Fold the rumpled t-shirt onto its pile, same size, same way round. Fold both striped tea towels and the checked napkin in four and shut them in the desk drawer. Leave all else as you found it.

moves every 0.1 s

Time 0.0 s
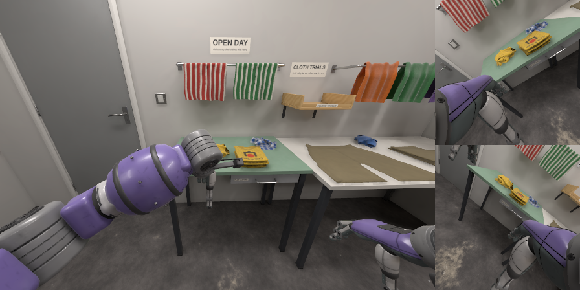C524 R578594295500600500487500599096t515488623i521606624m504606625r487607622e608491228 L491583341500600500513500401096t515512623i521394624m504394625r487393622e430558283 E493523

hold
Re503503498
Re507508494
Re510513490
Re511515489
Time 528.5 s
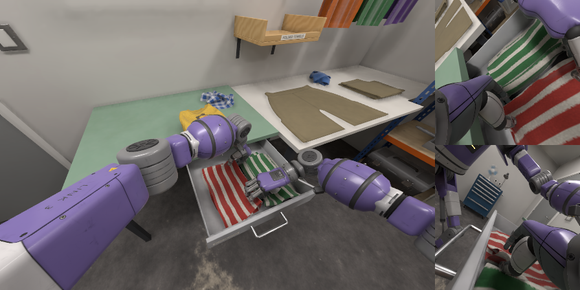C545 R534628306460591490411459478027t515526624i521568625m504568625r487569621e602571257 L517628347457590498418460460028t515475625i521432625m504432625r487432622e465559290 E500545

hold
hold
R503496501501500498500e504493502 L503496501501500499500
R505491502501500497500 L506491501501501497500
R506484503501500494500 L506484500502501494500
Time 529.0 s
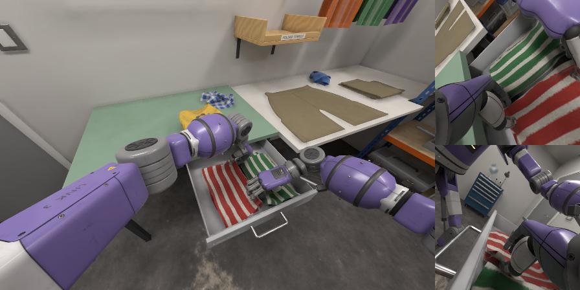C545 R535625307463593491410462478027t515526624i521568625m504568625r487569621e603569257 L519625347460591499416463460028t515475625i521432625m504432625r487432622e465558290 E500545

R504479502502500492500 L504479497503501492500
R503475501502500491500 L501475494504501491500e468495506
R501475500502500491500 L499474492504501491500
R500475500502502491500 L498475492503502491500
R499475500502503491500 L496476493502502492500
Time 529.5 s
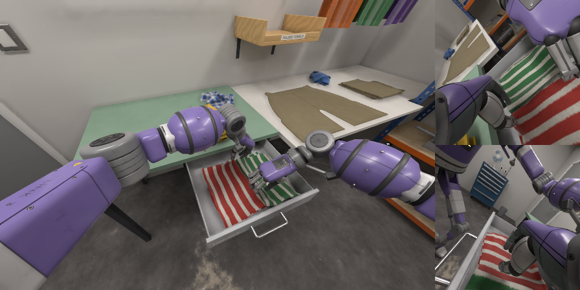C545 R537613307479598495405479478027t515526624i521568625m504568625r487569621e608561258 L520613344475597507410479461028t515475625i521432625m504432625r487432622e449557292 E500545

R499475500501505492500 L494476494502501493500
R499476499500506494500 L492476494502501494500
R499477499500507495500 L491477493502501495500
R498477500501507494500 L489477493502501495500
R498478500501507494500e505486501 L487478492502501495500
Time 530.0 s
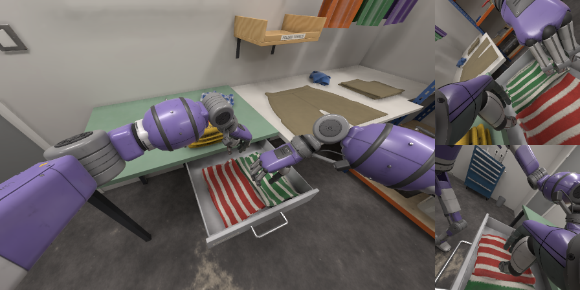C545 R537602307490599498401489488027t515526624i521568625m504568625r487569621e611554258 L516602341484598511408489461028t515475625i521432625m504432625r487432622e436555292 E500545

R498479500501506495500e504486502 L486479492501501495500
R498480499500506495500 L485481492501501495500
R498482499500506495500 L486482492502500495500e476494494
R498486499501505496500 L487486493501500496500
R498490500501503497500 L490490495501501497500
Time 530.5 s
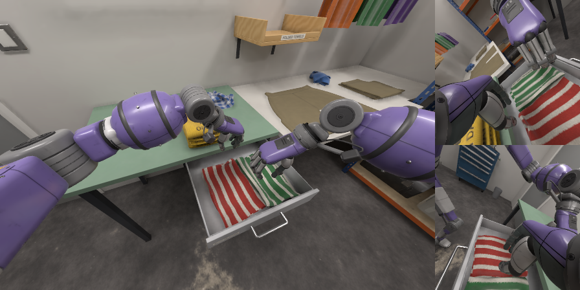C545 R536592307499600500400499499027t515526624i521568625m504568625r487569621e612548259 L509592337493599514407499462028t515475625i521432625m504432625r487432622e424553289 E500545

R499495500 L495496497
L499499499500500500500
L500500500
hold
R499499500500501500500t500497500i500503500m500503500r500503500 L499499500t500502499i500498500m500498500r500497500
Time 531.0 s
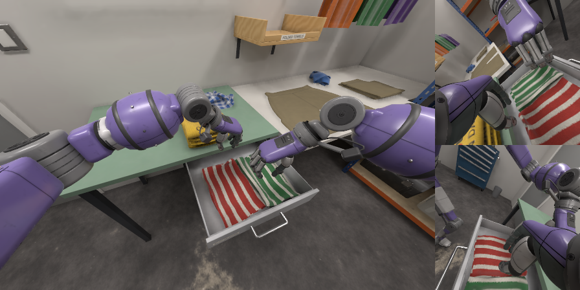C545 R536590307500600500400500500027t515526624i521568625m504568625r487569621e612548259 L508590336494599515407500463028t515475625i521432625m504432625r487432622e422553288 E500545

R497493500500502500500t500493500i500507500m500507500r500507500 L495494499499497499500t500507499i500493500m500493500r500492500
R493486500500503501500t500493500 L490487496498494497500
R489478500500504502500 L483479494498491495500t500505500
R486472500500506502500 L477473493497488494500
R486469501500507502500 L473472494496486494500
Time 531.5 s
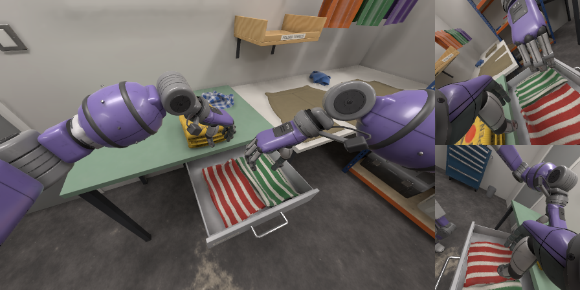C545 R531580307498600500400498508041t515519624i521575625m504575625r487576621e611546261 L500581333500599511414505449041t515481624i521425625m504425625r487424622e415551285 E500545

R486471501500507502500 L472474495496485494500
R488475500500507502500 L471480496496485494500
R491480500500507502500 L471488497497485494500
R494483500500506502500 L468492499500484496500
R495486500500505501500 L467495502502484498500
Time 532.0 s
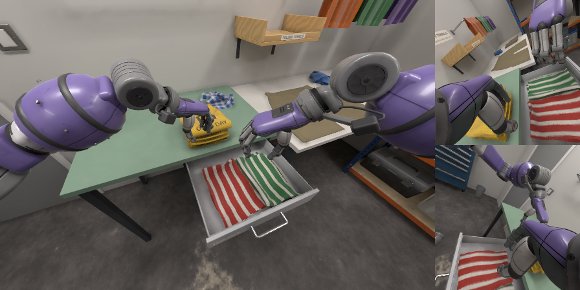C545 R526569307495600501402495519041t515519624i521575625m504575625r487576621e610542264 L486573332507599508431510429042t515482624i521425625m504425625r487424622e402549277 E500545

R495487499500505501500 L466496507503484499500e479495483
R496488499501505501500e501492501 L465498510502484499500e481495483
R496490499501504501500 L464498514502484498500e484496484
R497491500500504501500 L464498516503484498500
R498493500500504501500 L465499518503485499500
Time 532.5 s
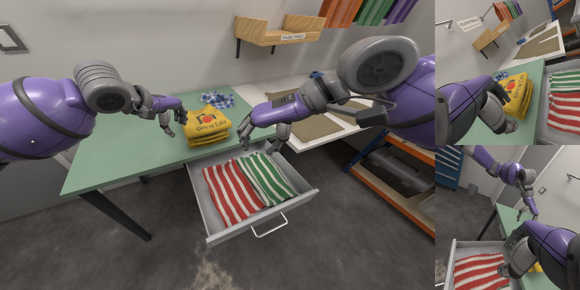C545 R523563307493600502404493528041t515519624i521575625m504575625r487576621e610539265 L465571339507599515458517411042t515482624i521425625m504425625r487424622e392547268 E500545

R499494500500504501500 L466499519502486499500
R499496500500503501500 L467500520502487499500
R499497500500503501500 L469500520502488499500
R499498500500503500500 L474499518502490500500
R500499500500502500500 L481499513502493500500
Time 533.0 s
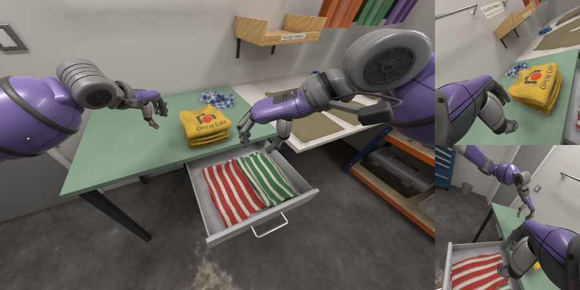C545 R523561307492600503406492534041t515519624i521575625m504575625r487576621e610538264 L449571349505598520478520405042t515482624i521425625m504425625r487424622e389547264 E500545

L491500507501496500500
hold
hold
hold
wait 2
B500503499
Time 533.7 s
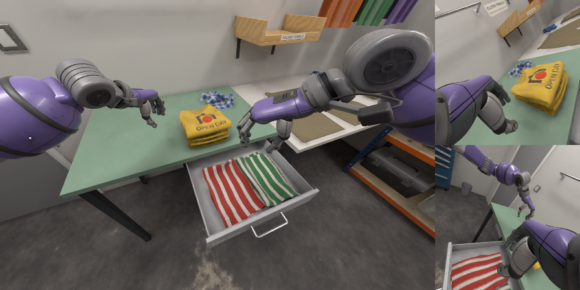C545 R523561307492600503406491534041t515519624i521575625m504575625r487576621e610538264 L448571350504598520480521404042t515482624i521425625m504425625r487424622e389547264 E500545

B500509496
B500515493
B499521490
B499526489
B499530486
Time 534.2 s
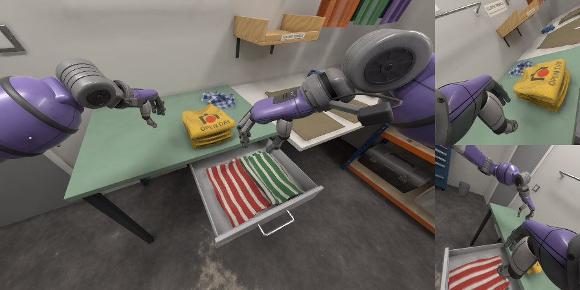C545 R523561307492600503406491534041t515519624i521575625m504575625r487576621e610538264 L448571350504598520480521404042t515482624i521425625m504425625r487424622e389547264 E500545

B500533485
B500535484
B499536484
B499537483
B499535484
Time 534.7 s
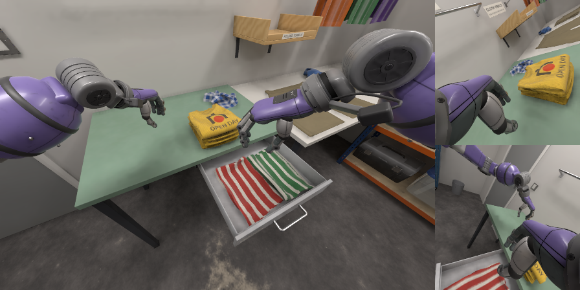C545 R523561307492600503406491534041t515519624i521575625m504575625r487576621e610538264 L448571350504598520480521404042t515482624i521425625m504425625r487424622e389547264 E500545

B500532485
B500529487
B499525488
B499520491
B500514494
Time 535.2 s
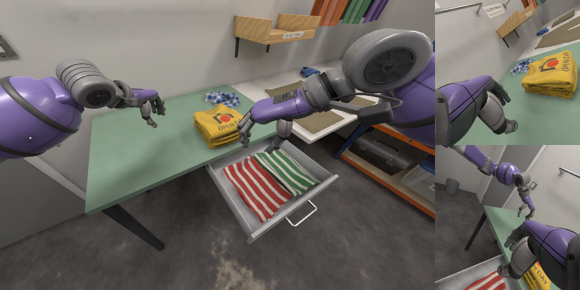C545 R523561307492600503406492534041t515519624i521575625m504575625r487576621e611538265 L448571350504598520480521404042t515482624i521425625m504425625r487424622e390547264 E500545

L501500500 B500508496
B501504497
B505505495
B513509489
B521516480
